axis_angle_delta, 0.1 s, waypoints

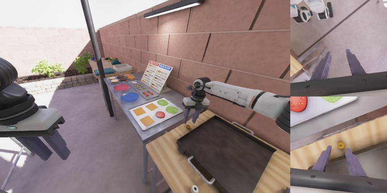R 594 -300 920, 0 0 -100, 0 -100 0, 46. L 330 270 1065, 0 0 -100, 0 100 0, 47. Base. Camera 160 -3 1377, 85 -3 -52, -3 -100 0

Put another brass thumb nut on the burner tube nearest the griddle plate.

right position: 0.2 -0.3 -0.8; rotation: 0.00 -0.04 -1.00 0.5
left position: 0.1 -0.1 0.0; rotation: 0.66 -0.63 -0.41 0.1
base: 0.0 0.0 0.0
